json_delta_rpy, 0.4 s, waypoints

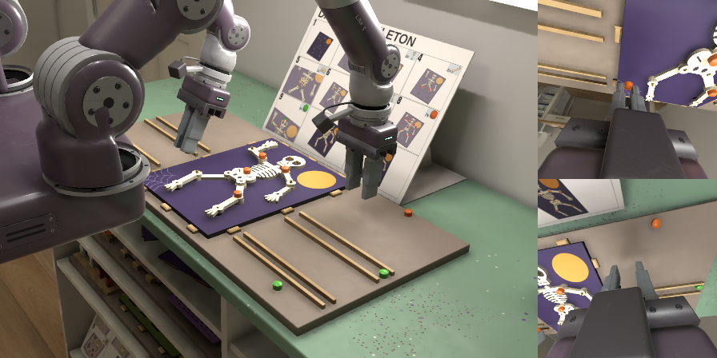R 527 -195 65, -1 0 -100, 0 -100 0, 30. L 358 105 75, -43 1 -90, 0 -100 -1, 13. Base. Camera -231 -925 610, 54 71 -46, 80 -60 2

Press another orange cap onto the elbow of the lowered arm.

{"right": {"position": {"x": 53.3, "y": -52.3, "z": -4.0}, "rotation": {"roll": -0.1, "pitch": -0.5, "yaw": 0.0}}, "left": {"position": {"x": -11.5, "y": -48.8, "z": -6.0}, "rotation": {"roll": -0.7, "pitch": 0.1, "yaw": 0.3}, "grip": 0.00}, "base": {"forward": -0.1, "left": 0.0, "turn_left": 0.0}}
